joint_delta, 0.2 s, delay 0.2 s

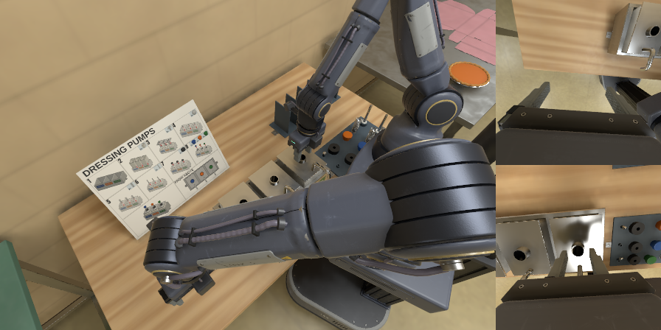R joints -24 39 10 123 -40 37 88, 326 -34 176, 0 0 -100, -34 -94 0, 42. L joints 9 9 -25 101 -14 60 -47, 359 448 303, 0 0 -100, -35 -94 0, 110. Torso joints 587. Base. Camera 194 491 906, 31 -46 -83, -87 -49 -5

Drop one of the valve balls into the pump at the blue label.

R510426546480569592446500
